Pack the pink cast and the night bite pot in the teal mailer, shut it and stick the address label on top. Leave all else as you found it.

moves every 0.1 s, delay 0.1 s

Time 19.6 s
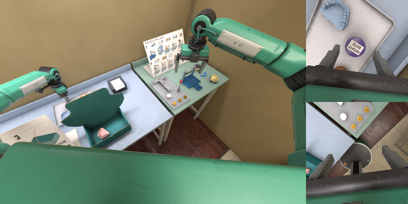C555 R544595366500600500600500492110e620555314 L343660367488598482416500554076e352576288

L501505496500500500500
L501513494500500500503
L501524495
L501530497
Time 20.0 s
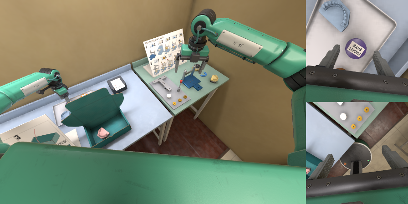C555 R544595366500600500600500492110e620555314 L343664366489598482416500554079e353578289

L501528498
L501519499
L501508498
hold
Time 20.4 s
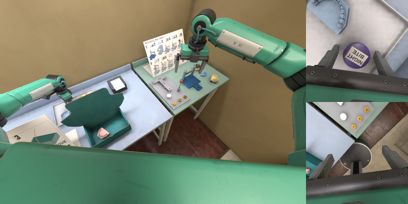C555 R544595366500600500600500492110e620555314 L343675366489598482416500554079e356582290

hold
L501498499500499500496
hold
L501499500500500500496
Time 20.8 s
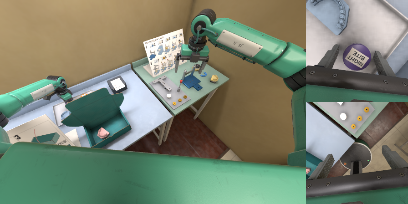C555 R544595366500600500600500492110e620555314 L343675366489598482416500554075e356582291

hold
L501498499501500500496
hold
L501498498500500500496
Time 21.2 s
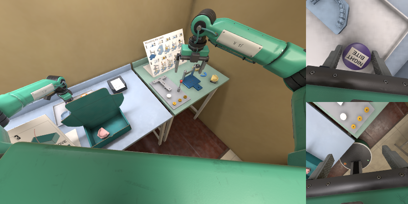C555 R544595366500600500600500492110e620555314 L343675366489598483416500554066e355582290

hold
L501499499500500500496
hold
L501498499500500500496
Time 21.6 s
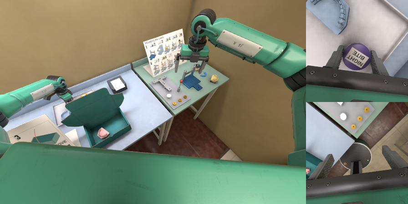C555 R544595366500600500600500492110e620555314 L343675366489598482416500554058e356582290

hold
hold
hold
L501492499500500500496
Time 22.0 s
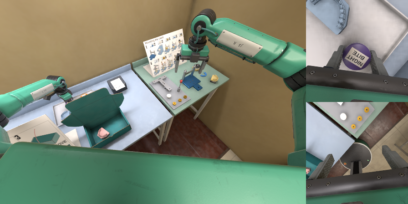C555 R544595366500600500600500492110e620555314 L343675366489598482416500554057e356582291

L501484499
L501471499500501500500
L502459498500504499500
L508448494500512496500
